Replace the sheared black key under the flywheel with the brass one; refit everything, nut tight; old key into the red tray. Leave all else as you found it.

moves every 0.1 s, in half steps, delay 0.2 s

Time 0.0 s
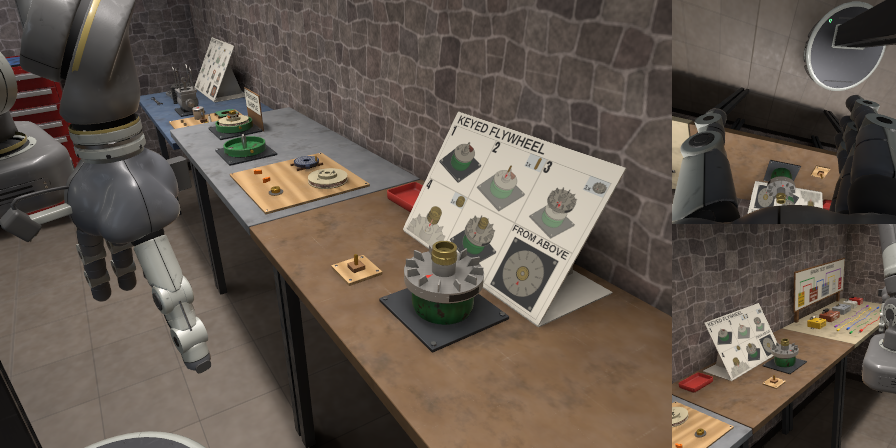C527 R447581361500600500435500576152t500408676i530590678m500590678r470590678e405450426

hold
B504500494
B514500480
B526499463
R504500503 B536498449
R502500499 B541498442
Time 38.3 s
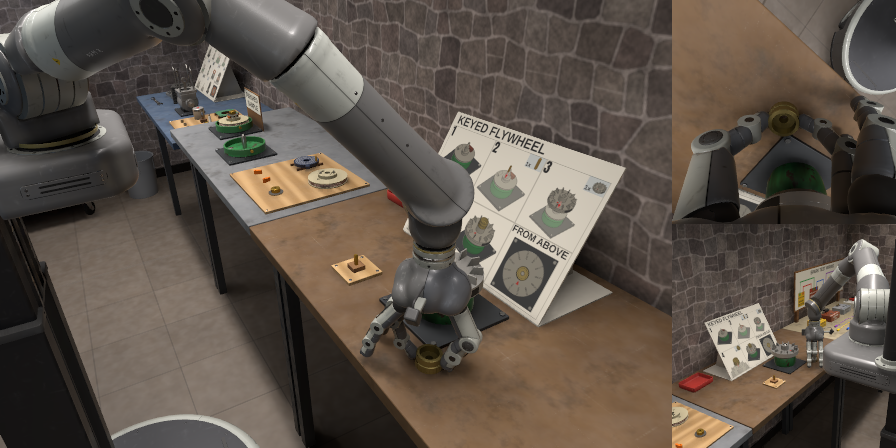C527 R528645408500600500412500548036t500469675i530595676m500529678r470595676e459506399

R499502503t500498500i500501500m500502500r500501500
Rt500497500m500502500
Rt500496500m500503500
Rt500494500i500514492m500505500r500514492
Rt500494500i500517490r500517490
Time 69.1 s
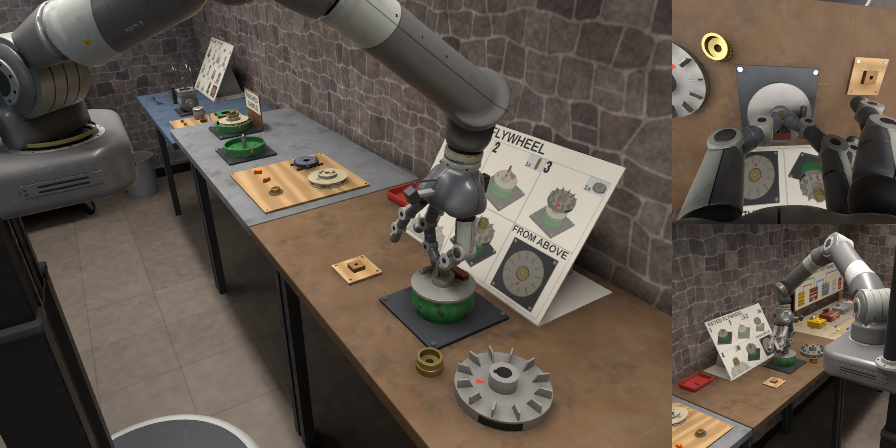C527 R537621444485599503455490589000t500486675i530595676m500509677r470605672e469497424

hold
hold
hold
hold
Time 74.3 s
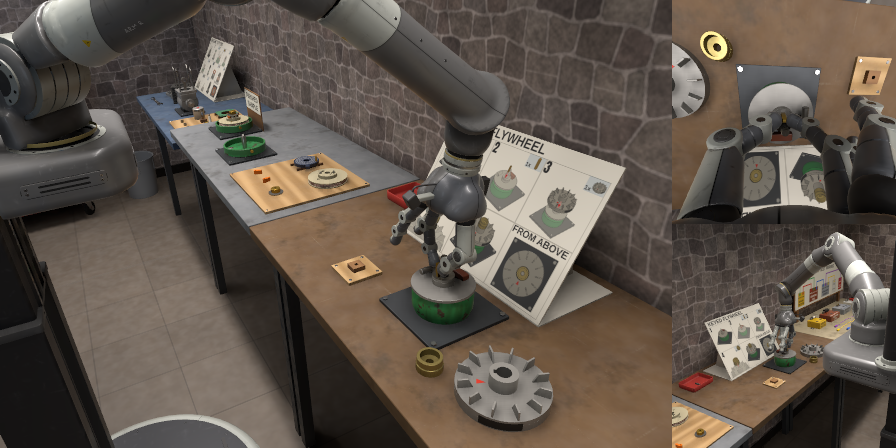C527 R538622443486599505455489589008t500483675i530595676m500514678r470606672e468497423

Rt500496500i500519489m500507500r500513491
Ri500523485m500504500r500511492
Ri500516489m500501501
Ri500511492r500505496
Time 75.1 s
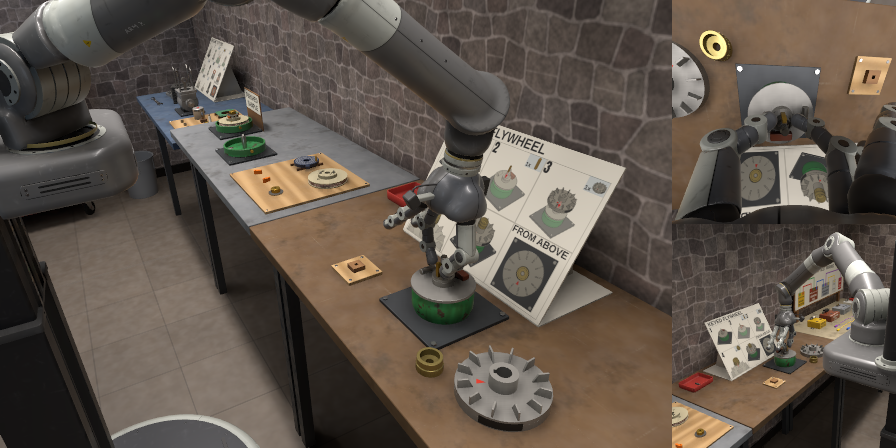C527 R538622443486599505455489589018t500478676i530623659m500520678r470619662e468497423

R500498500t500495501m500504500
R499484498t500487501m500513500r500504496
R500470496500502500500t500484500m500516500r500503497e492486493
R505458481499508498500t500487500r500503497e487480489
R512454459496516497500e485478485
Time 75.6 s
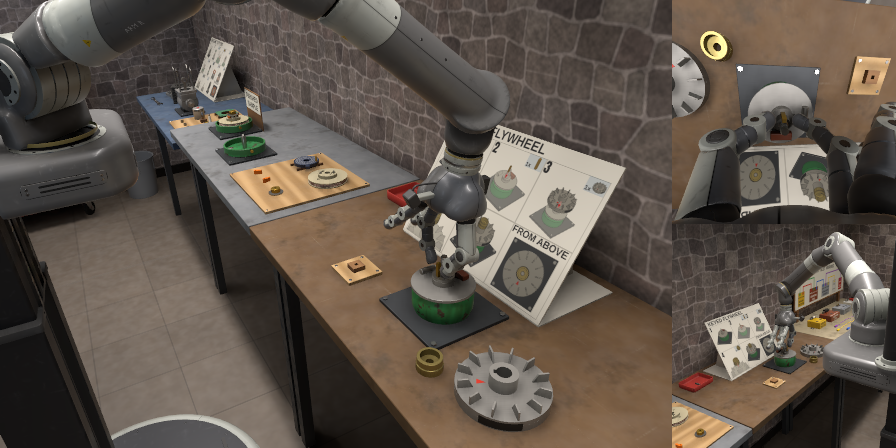C527 R538619443486599505455489589038t500469676i530622659m500530678r470620661e467495422

R522466428495528496500r500503497e487488477
R529484404497538495500r500506495
R534496389496544493500
R534500385496544493500r500505496
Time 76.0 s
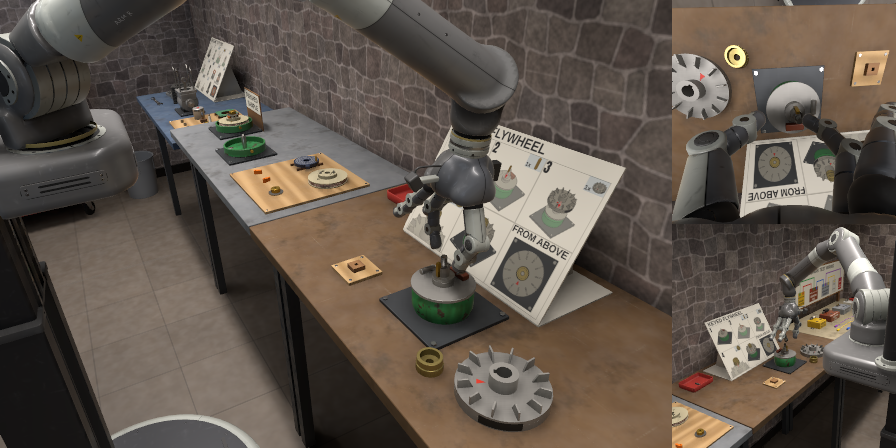C527 R542612428490599504474493596051t500462676i530622659m500536678r470619662e464493418

R533500387498544492500r500503497
R534504389497544490500
R528518406498536492500
R520536429499528494500
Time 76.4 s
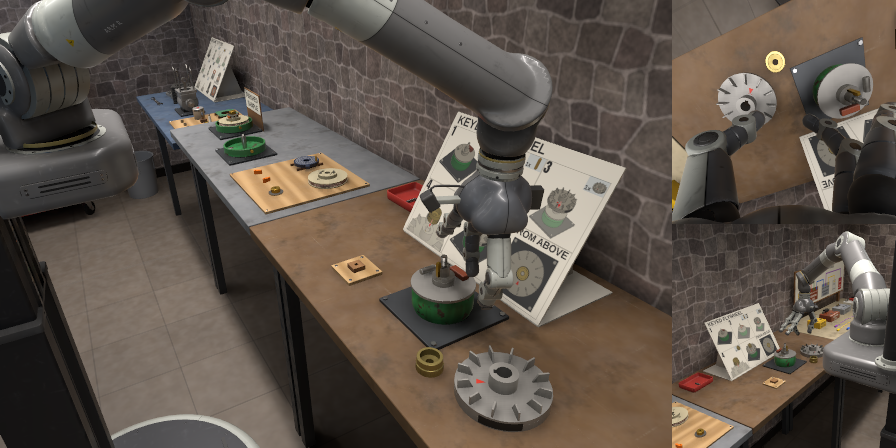C527 R549612406496600505504495600051t500462676i530622659m500536678r470624658e464499410

R512556461500516496500
R507568484498506497500
R503558496
R501538502
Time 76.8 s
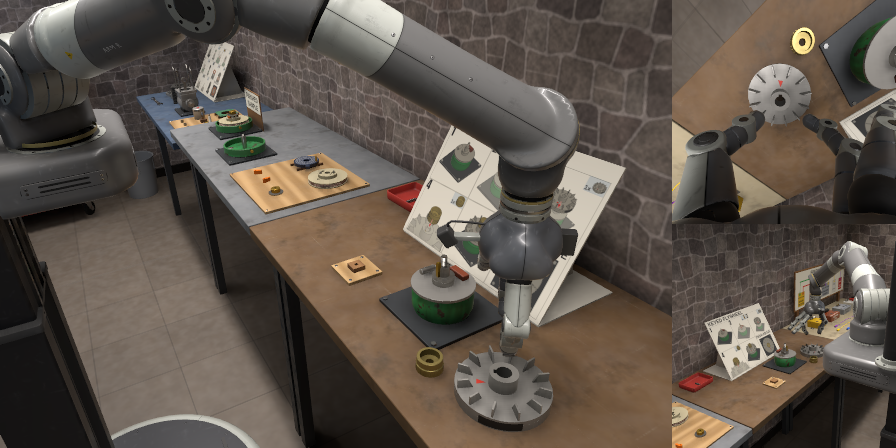C527 R553621393500600505522495597051t500462676i530622659m500536678r470625657e466510407

R499518503
hold
hold
hold
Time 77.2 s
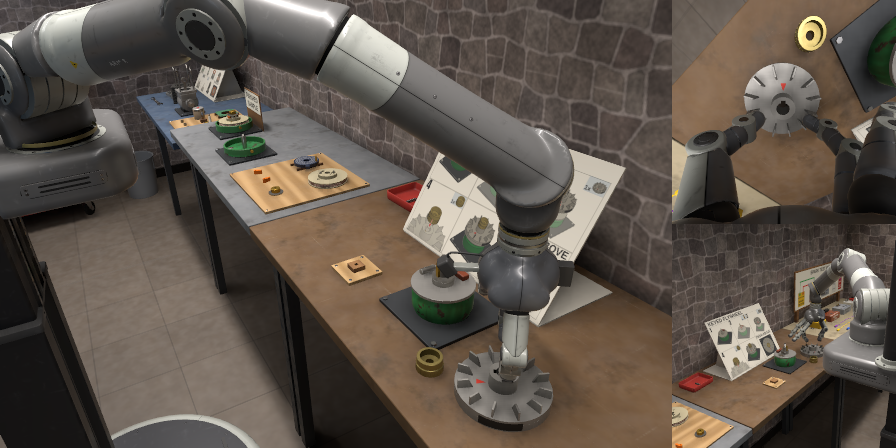C527 R553628393501600504522496597051t500462676i530622659m500536678r470625657e467513407

R500506500t500501500m500499500
R500516500
R501530502
R501538502
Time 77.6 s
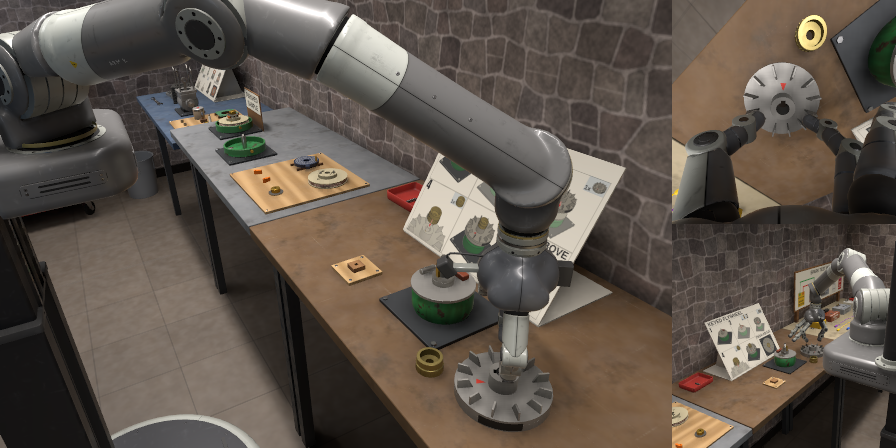C527 R553630393501600504522496597051t500462676i530622659m500536678r470625657e467514407

R501538502
R502532499
R499522498
R500512500t500505500i500503497m500495500
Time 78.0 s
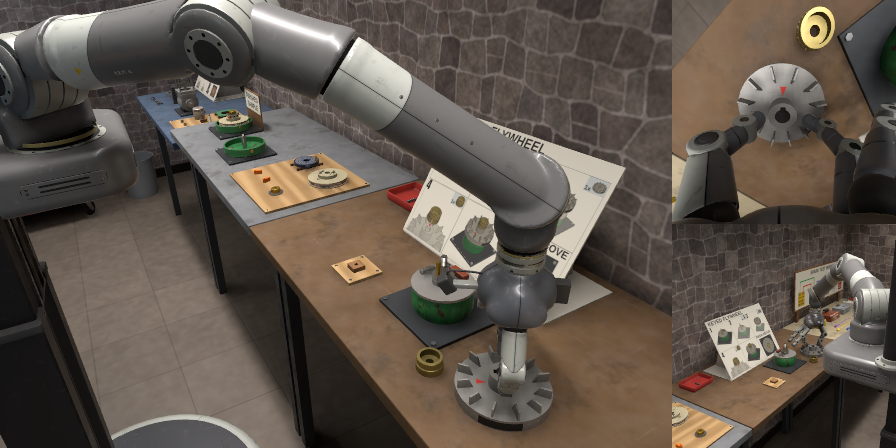C527 R553637393501600504522496597050t500462676i530622659m500535678r470625657e468520407

R500504500t500513500m500488500
Rt500507498i500501499m500490497r500498502
Rt500516495i500499501m500477492r500493506
Rt500524491i500495504m500465484r500493506
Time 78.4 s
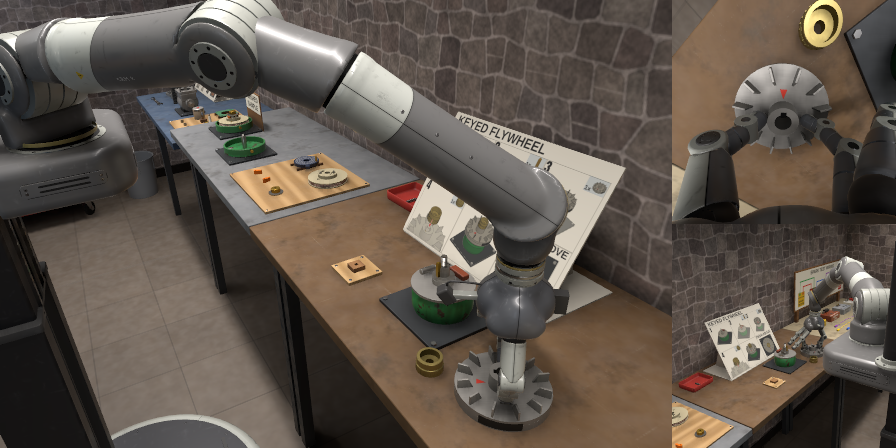C527 R553640393501600504522496597038t500468676i530622660m500529679r470625657e469522407

Rt500526490i500493506m500462483r500492506
Rt500528489i500492506m500461482r500492506
Ri500492506r500492506
Ri500493505r500492505
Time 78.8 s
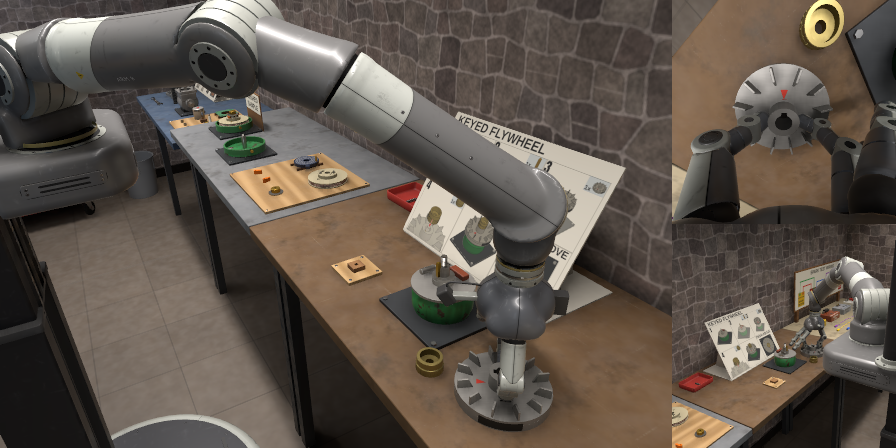C527 R553640393501600504522496597034t500469675i530616665m500527677r470616664e469522408

Ri500494504r500492505
Ri500498501r500492505
Ri500498501r500492505
Ri500498501r500492504
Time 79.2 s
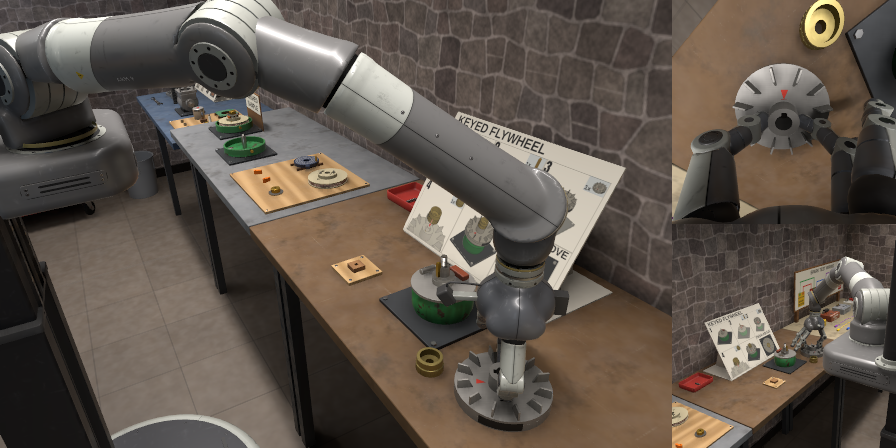C527 R553640393501600504522496597034t500469675i530607671m500527677r470605671e469522407

Ri500496502r500495502
R499494503
Ri500496502r500496501
Ri500496502
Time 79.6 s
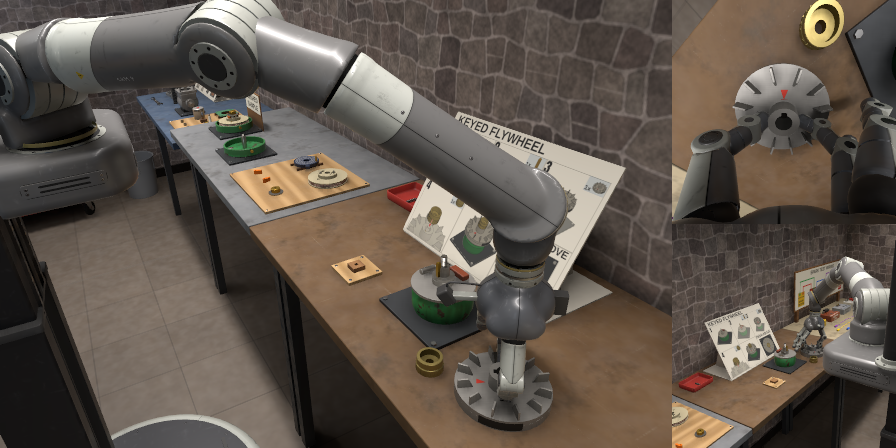C527 R553640393501600504522496597034t500469675i530603672m500527677r470598675e469521407

Ri500495502
hold
Rt500527490i500496502
R499492498i500496501
R499476498
R500452500
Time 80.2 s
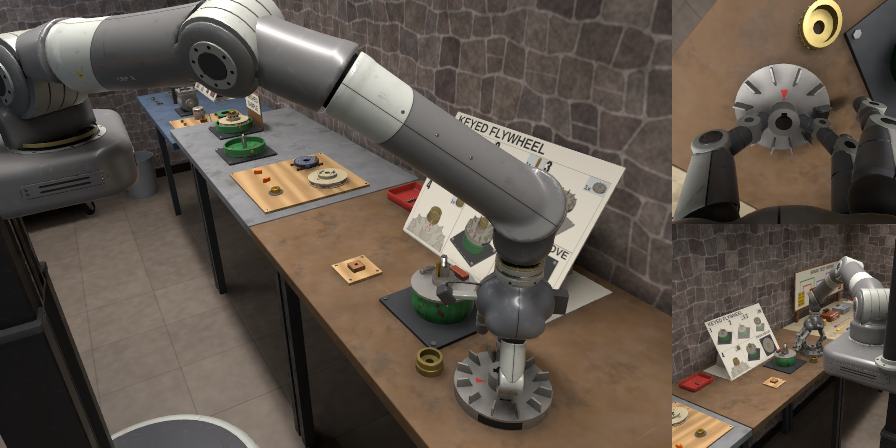C527 R553640393501600504522496597034t500469675i530597675m500527677r470594676e469521407

R498422501
R498394501e484434495
R498382505500498500500
R494390515501494502500
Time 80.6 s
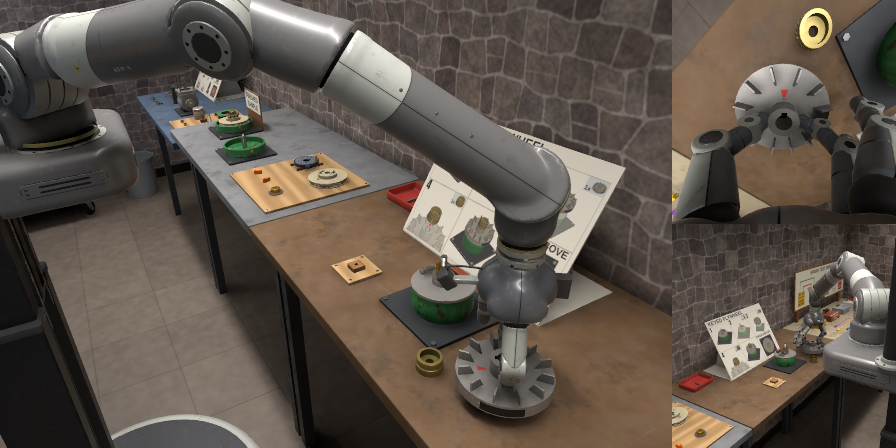C527 R553625393501600504522496597034t500470675i530594676m500527677r470594676e466510407

R490412540501486502500
R484444569500476500500
R476470596500466500500
R472486610499460503500
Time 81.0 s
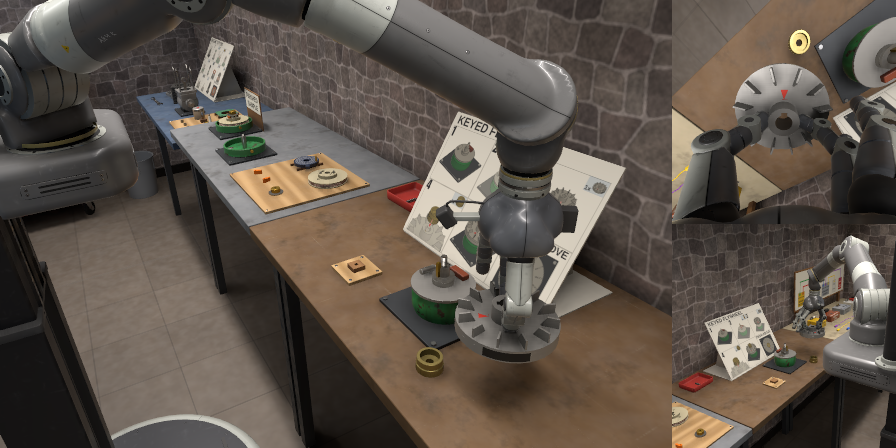C527 R552607399501600504514496599034t500469675i530594676m500527677r470594676e462495410

R470492615499456503500
R469494616501456502500
R469494612503458501500
R472498605500460500500e500484525
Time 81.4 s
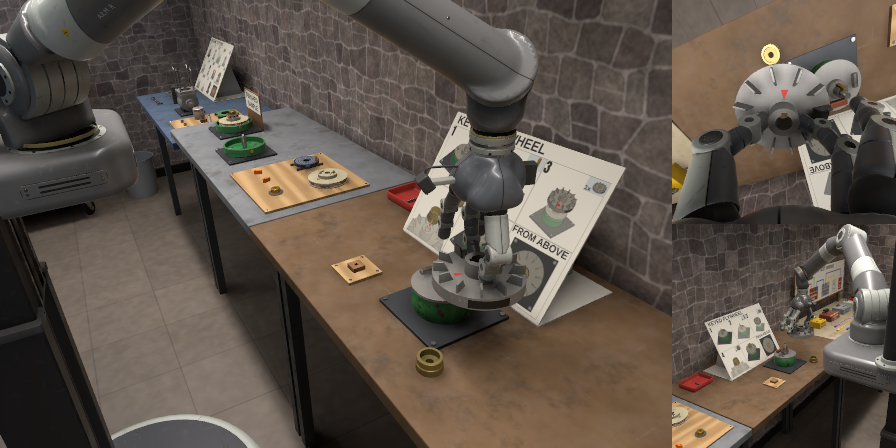C527 R546605423499600503483497598034t500470675i530594676m500527677r470594676e460486417

R478506583500468500500e505494520
R485516554503480501500
R492520527503490501500
R496518509
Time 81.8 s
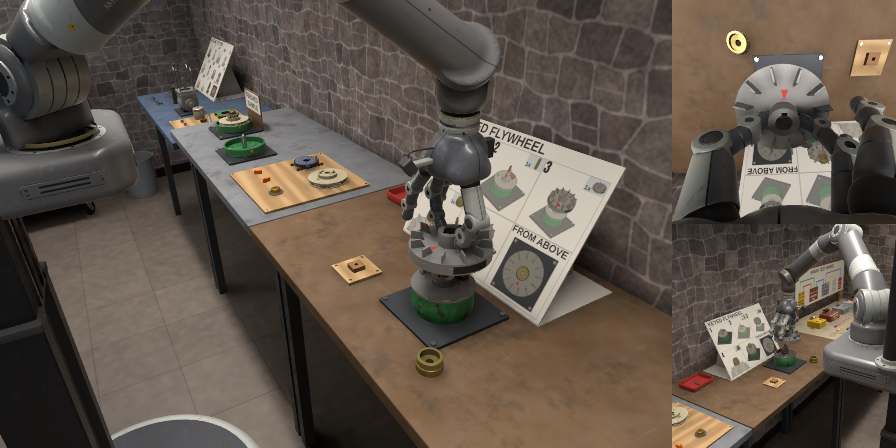C527 R540608445498600503456496590034t500470675i530594676m500527677r470594676e461484422

R500510500
R499500498500500500500
hold
hold
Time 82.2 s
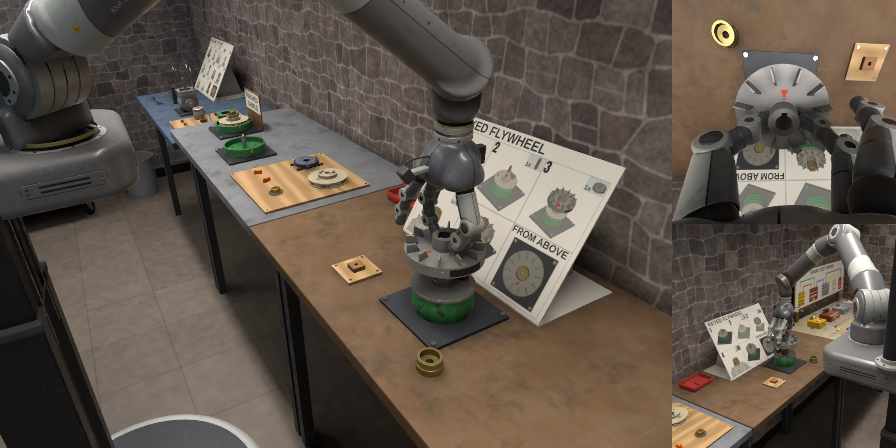C527 R540611446498600504454496589034t500470675i530594676m500527677r470594676e462486422

hold
hold
hold
R500496500
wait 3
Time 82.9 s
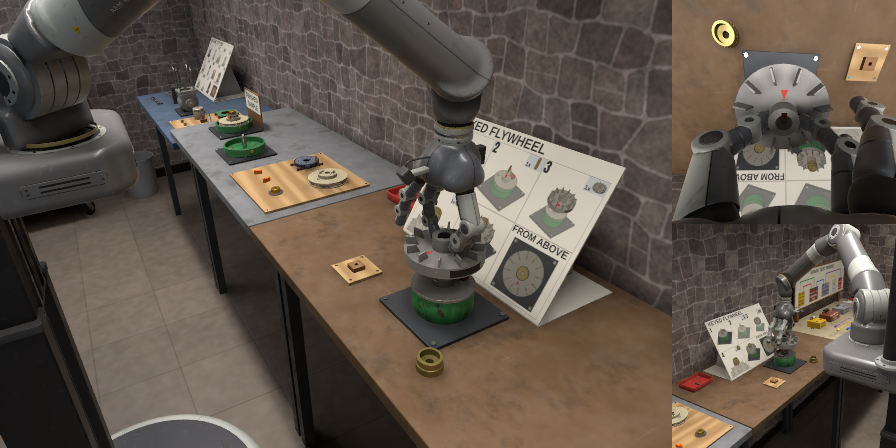C527 R540611446498600504454496589034t500470675i530594676m500527677r470594676e462487422

R499502498
R498510497
R498514497
R499512498
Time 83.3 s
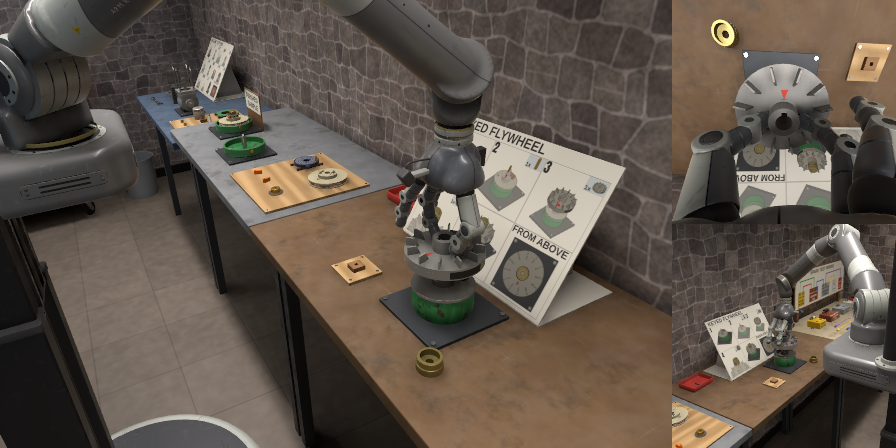C527 R540613445498600504454496589034t500470675i530594676m500527677r470594676e463487422

R498512501
R498510501
R500508500
R500504500
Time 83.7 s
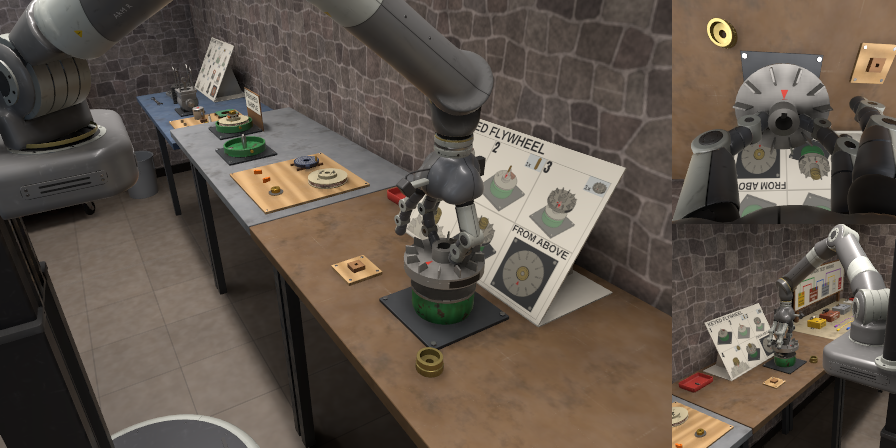C527 R540617445498600504454495589034t500470675i530594676m500527677r470594676e464490422

R501502502
hold
R498498501
R495496498
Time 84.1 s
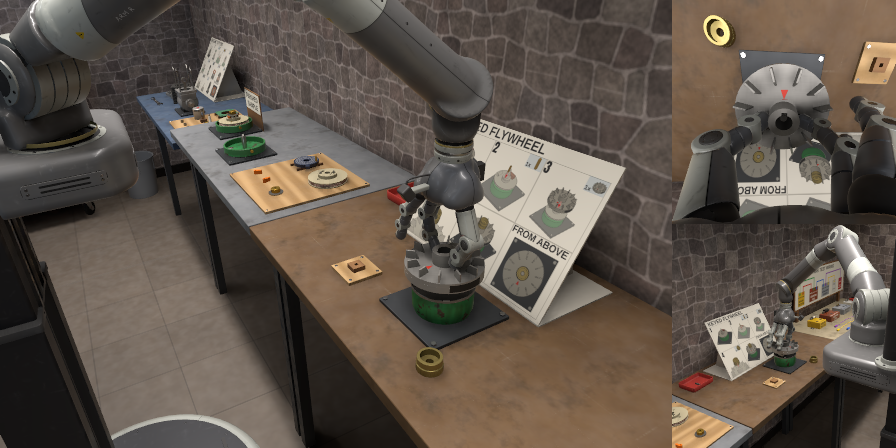C527 R540618445498600504454496589034t500470675i530594676m500527677r470594676e465491422

R498496497
R503496498
R501496502
R497496504
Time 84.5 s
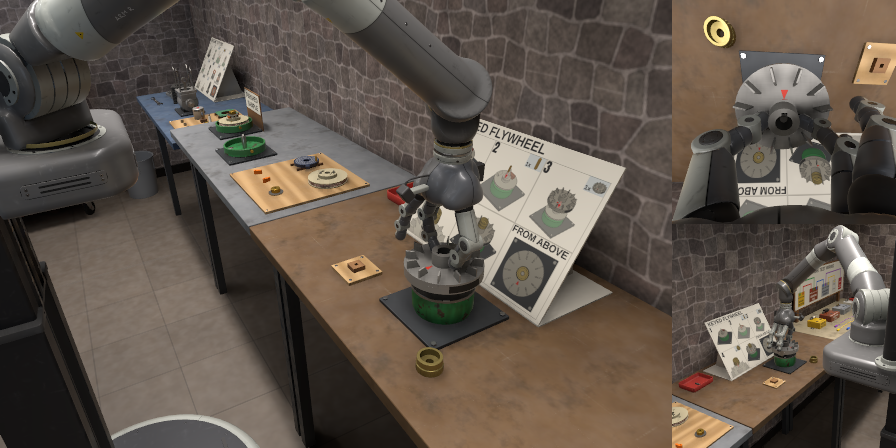C527 R540618445498600504454496589034t500470675i530594676m500527677r470594676e465491422

R496496500
R498496497
R499498498
R500500500
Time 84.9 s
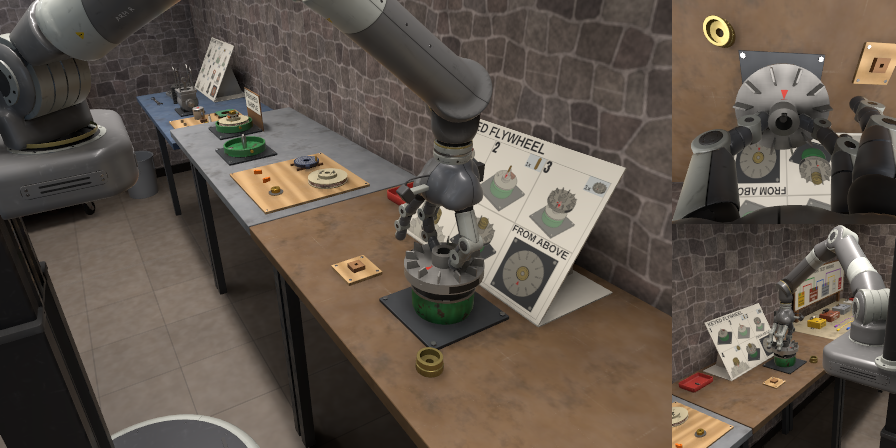C527 R540619445498600504454496589034t500470675i530594676m500527677r470594676e464491422

hold
hold
hold
R498502501
R500508500
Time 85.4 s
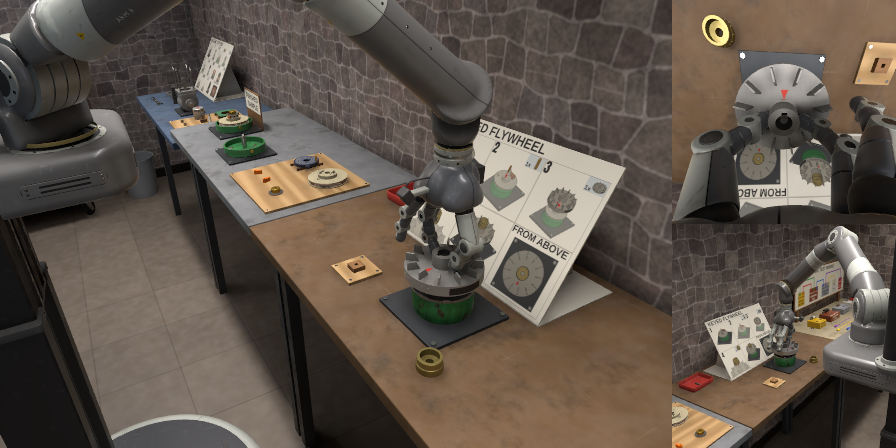C527 R540619445498600504454496589034t500470675i530594676m500527677r470594676e465491422

R500510500
R500508500
R500504500
R500504500t500521493m500470488
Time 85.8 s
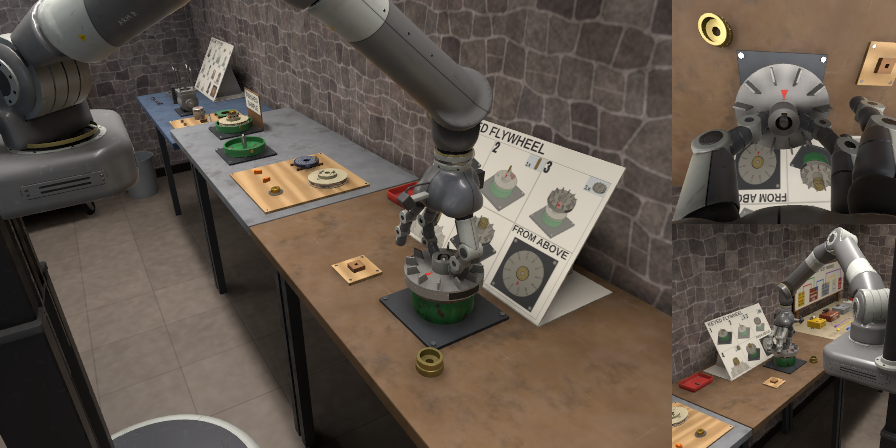C527 R540622445498600504454495589034t500470675i530594676m500527677r470594676e466493422

Rt500507498m500489497
Rt500499500m500501500
Rt500498500m500502500
Rt500497500m500502500
Rt500496500m500503500
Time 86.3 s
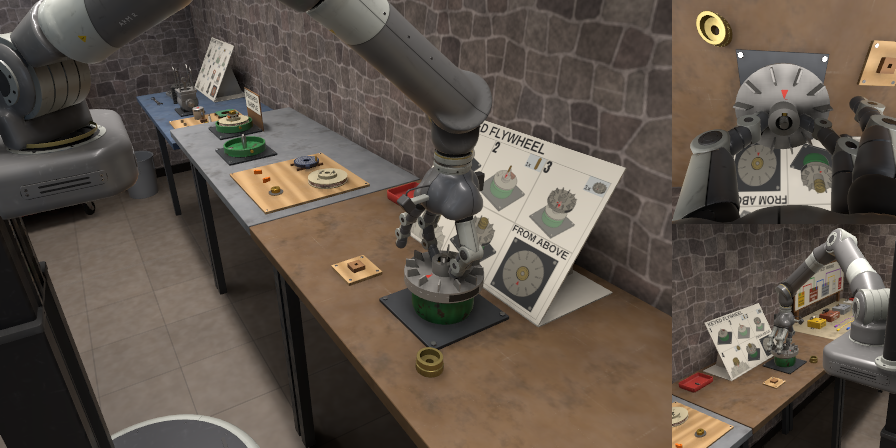C527 R540623445498600504454496589040t500467675i530594676m500530678r470594676e466493422

Rt500493500i500513493m500506500r500514493
Rt500493500i500522488r500517491
Rt500493500r500521488
Ri500513492r500514490
Rt500496501i500511492r500512491
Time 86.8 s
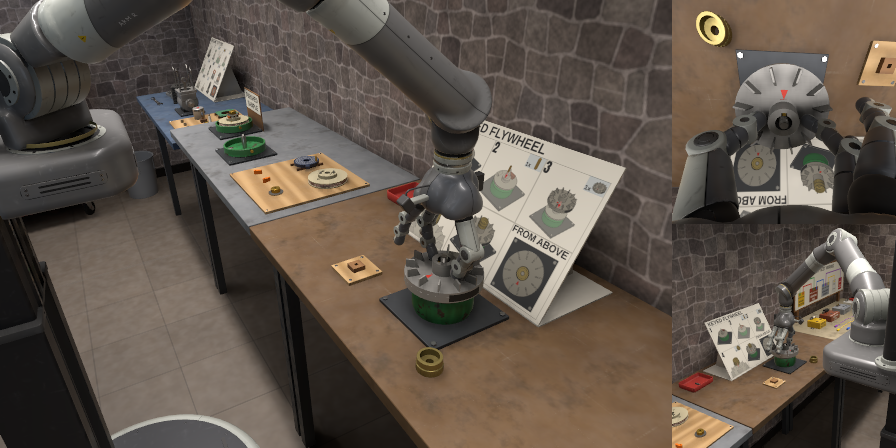C527 R540623445498600504454496589050t500461675i530610668m500535678r470607669e466493422

Rt500498501i500509493r500509493
hold
hold
R500488500t500500501
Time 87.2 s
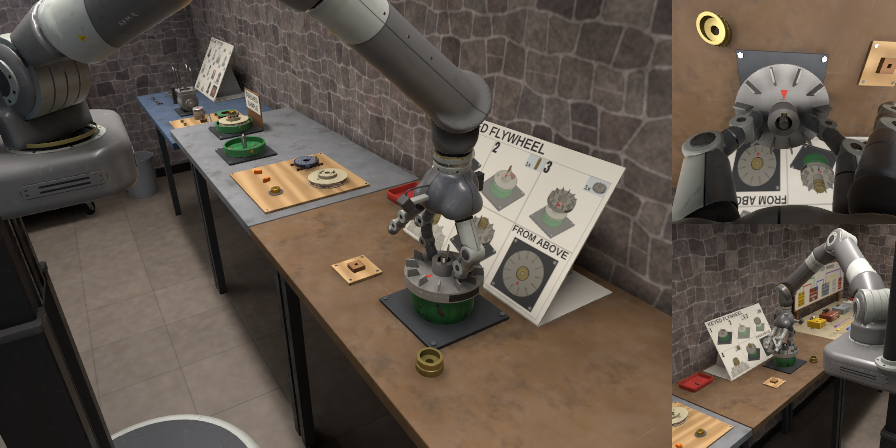C527 R540623445498600504454496589054t500458676i530624658m500536678r470624657e466493422

R499472498500498500500
R495454487500494500500t500503500
R490448469500488500500
R482460444499474498500
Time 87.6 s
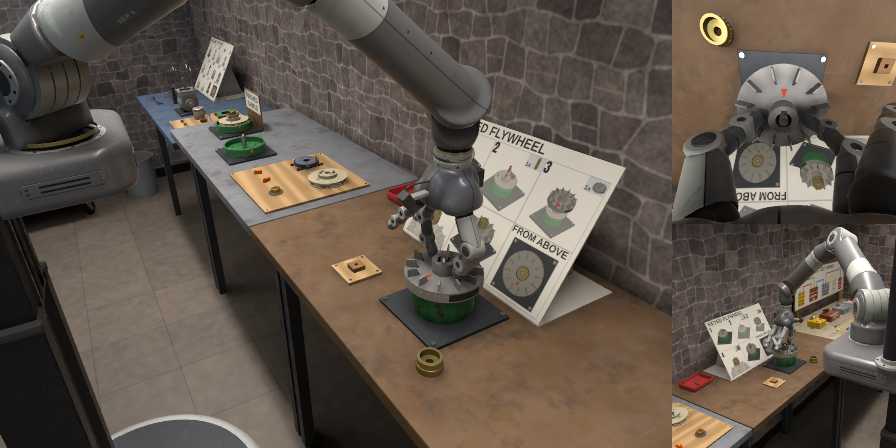C527 R540619445498600504453496588055t500458677i530624658m500536678r470625657e464489422

R475478418499462498500
R468490401497456499500
R467498397497454499500
R471508406499456498500
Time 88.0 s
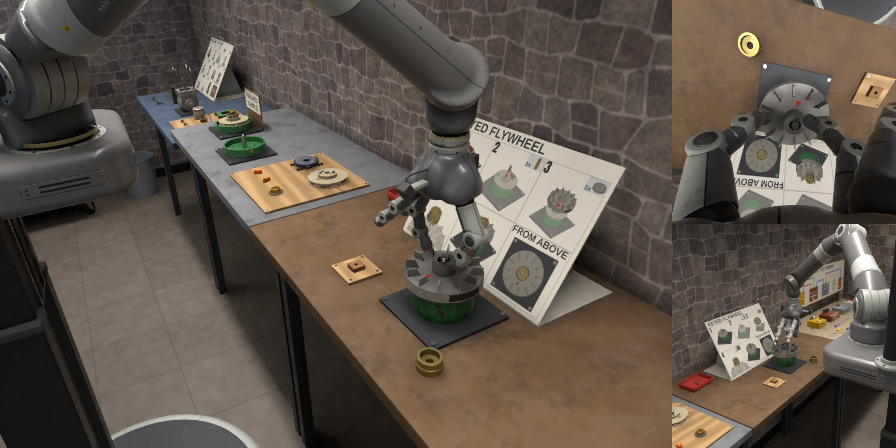C527 R534611427499600502431498572052t500460676i530624658m500536678r470625657e456484412

R473522419499462498500
R482544444497476499500
R492562470497488499500e510538476
R497574490
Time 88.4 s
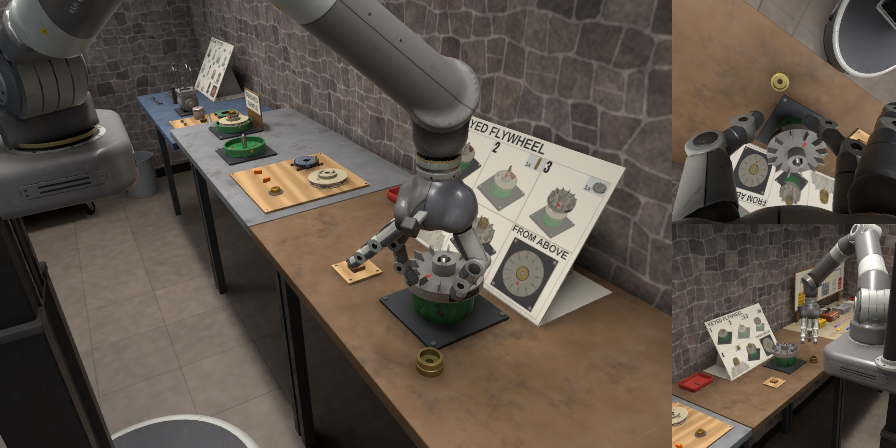C527 R528616409500600501414500550052t500460676i530624658m500536678r470625657e451486402

R498574497
R497556499500500500500
R499534503
R503514501
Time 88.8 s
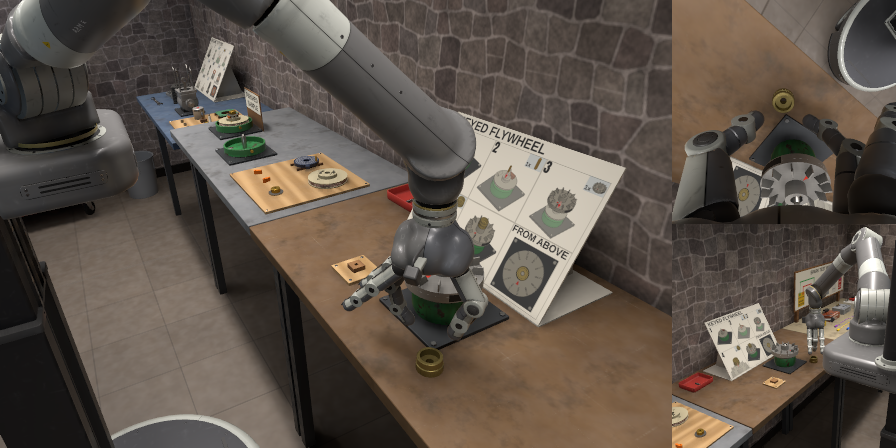C527 R528631408499600500412499548052t500460676i530624658m500536678r470625657e455496400

R500504500
hold
hold
R500506500t500502499
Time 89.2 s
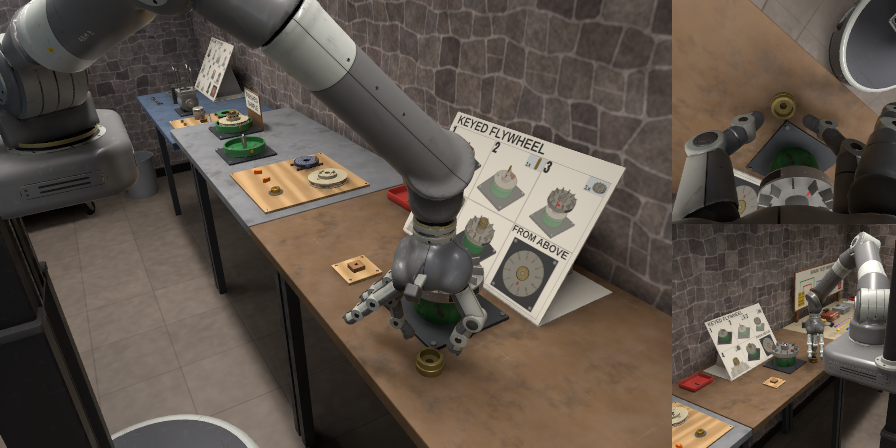C527 R528633408500600500412500548052t500460676i530624658m500536678r470625657e456497400

R500516500t500505499i500499500m500495499r500499501
R502528499t500501500i500501499m500500501r500500499
R502536499i500501499
R500538500t500499500r500501499
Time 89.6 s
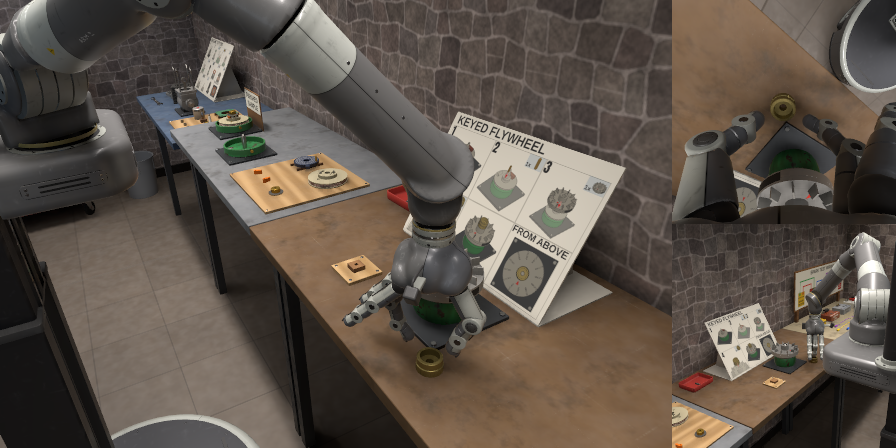C527 R528637408500600500413500548047t500463676i530623658m500534677r470624658e457499399

R500532500r500503497
R500522500r500503497
R500512500t500504500m500495499r500503497
Rt500512500m500487499
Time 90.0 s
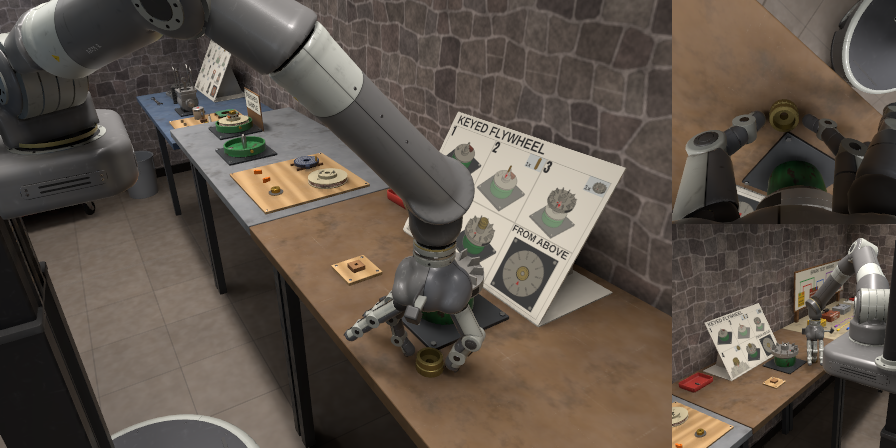C527 R528644408499600500413499548050t500462676i530625657m500536679r470621660e459504399

hold
R500500500t500503499i500499501m500495499
Rt500511496i500495504m500481493r500501499
Rt500521492i500493506m500466485r500498502
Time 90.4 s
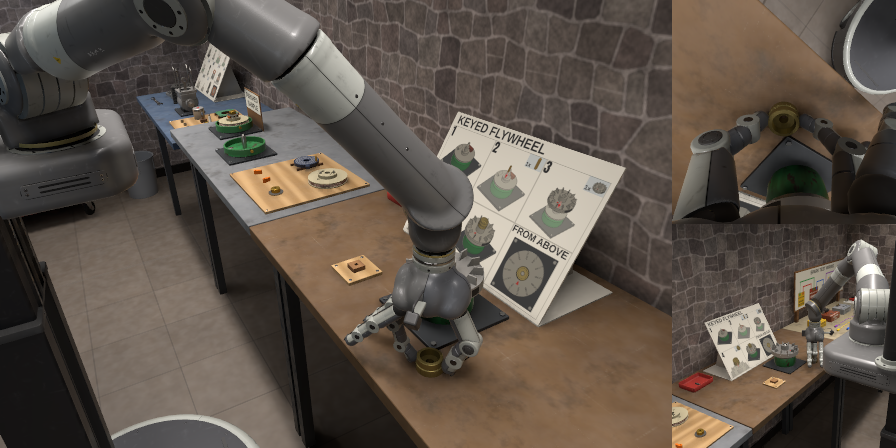C527 R528644408500600500412500548038t500468676i530625657m500530679r470620661e460505399

Rt500526490i500493506m500460482r500494504
Ri500492506r500493505
Rt500527490i500492506m500460482r500493505
Ri500492506r500492505
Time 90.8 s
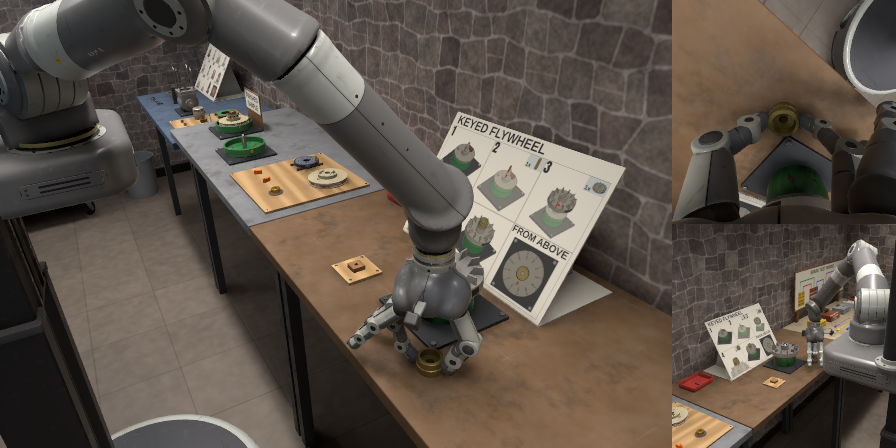C527 R528644408500600500412500548035t500469675i530618663m500528677r470615665e460505399

Ri500492505r500492505
Ri500492505r500492505
R500498500r500492504
R500492500i500494504
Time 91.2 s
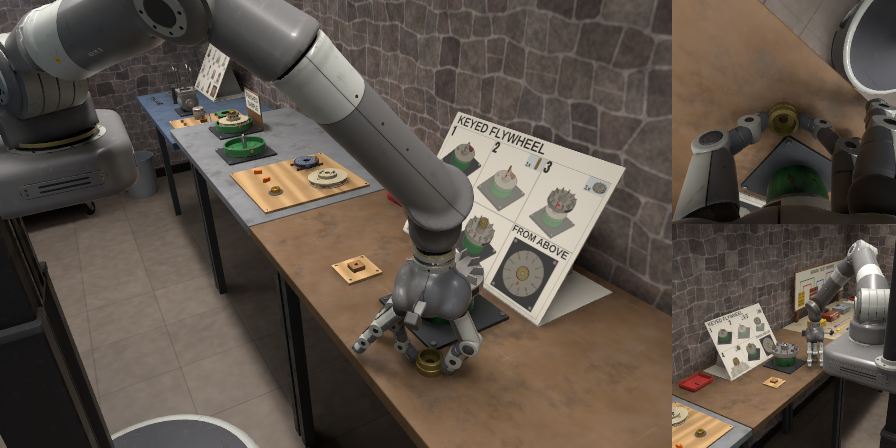C527 R528644408500600500412500548035t500469675i530606671m500528677r470605672e460505399

R500470500
R500442500i500497502r500495502
R500410500i500500499
R499390503
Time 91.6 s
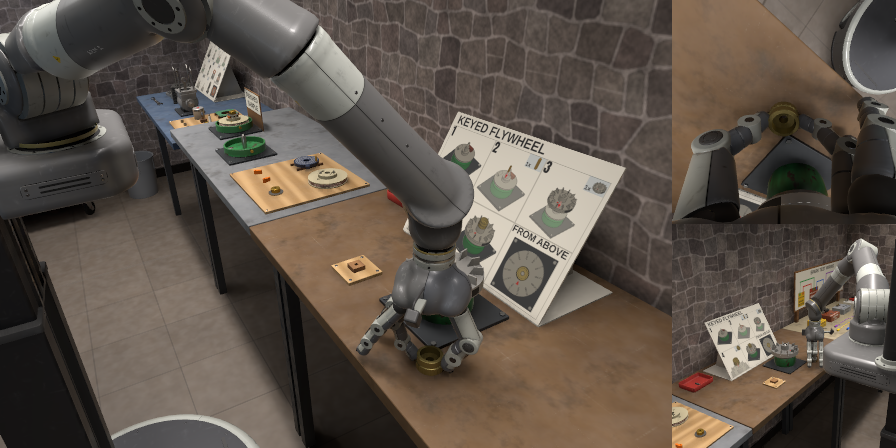C527 R528640408500600500412500548035t500470675i530601674m500528677r470599674e458500400

R501388511500498500500i500500499
R506400522500496500500i500496502
R516428549501490502500i500494503e493470520
R523458574499484503500
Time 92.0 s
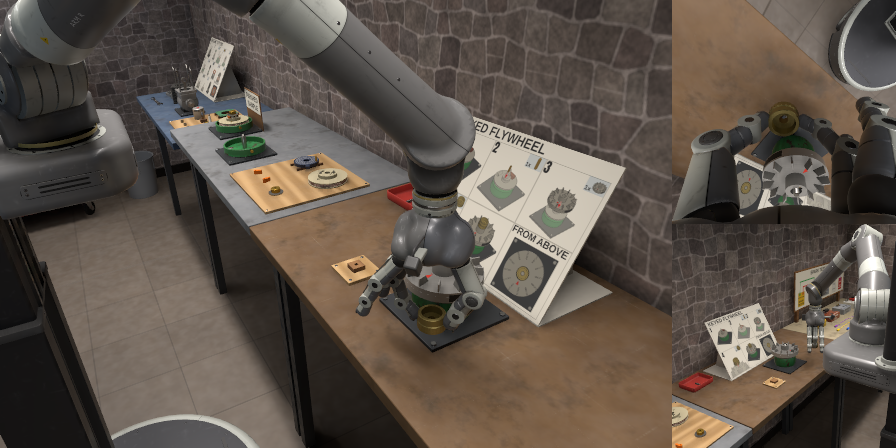C527 R529615410501600500412501547035t500470675i530600674m500528677r470595676e451485402

R530482595500480500500
R534492605500478500500
R532498601500480500500
R528502590500482500500
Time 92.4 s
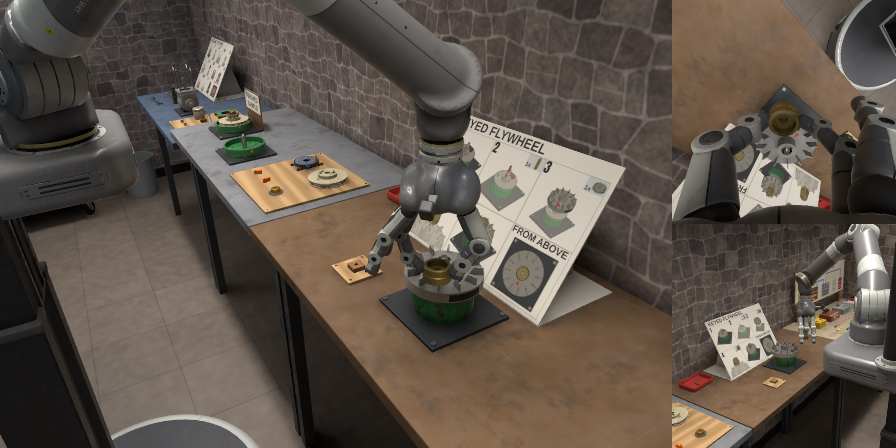C527 R535609429500600500406500534035t500470675i530595676m500528677r470595676e456484411

R519512567500486500500
R511518540500492500500
R506516515
R502512503
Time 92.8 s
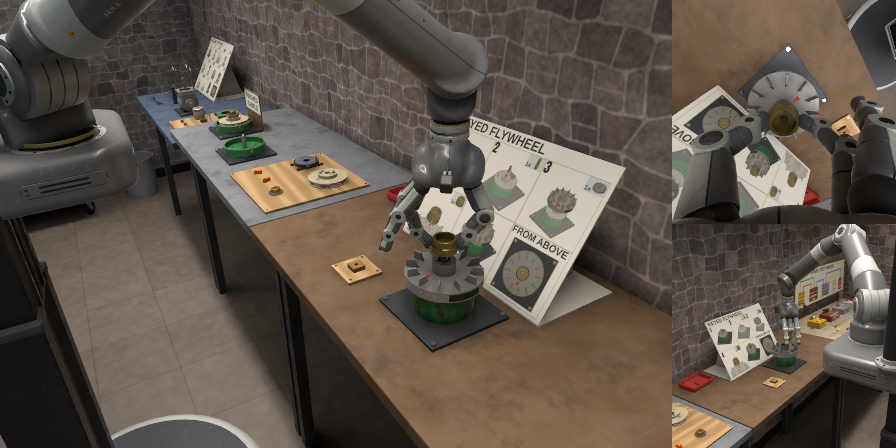C527 R540612445500600499403500524035t500470675i530595676m500528677r470595676e462488418

R500506500
hold
hold
hold
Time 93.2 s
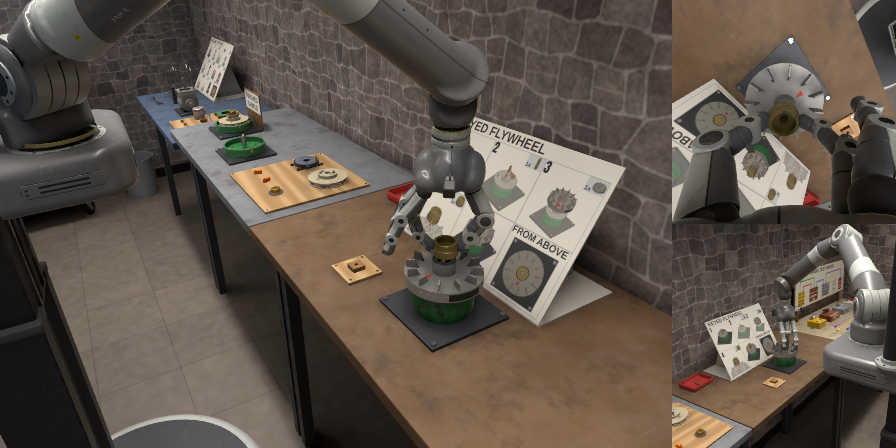C527 R540614445500600500403500524035t500470675i530595676m500528677r470595676e463489419

R498502501
R498504501
R498504501
R500504500500506500500
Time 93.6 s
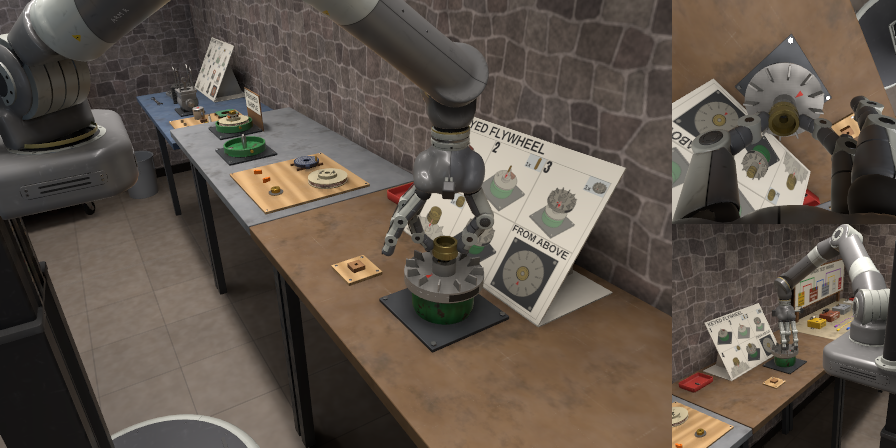C527 R540614445500600500403500524035t500470675i530595676m500528677r470595676e463490419

R500502500500542500500e504492519
R501502502500580500500e505476550
R501502502500600500500
R501500502500604500500
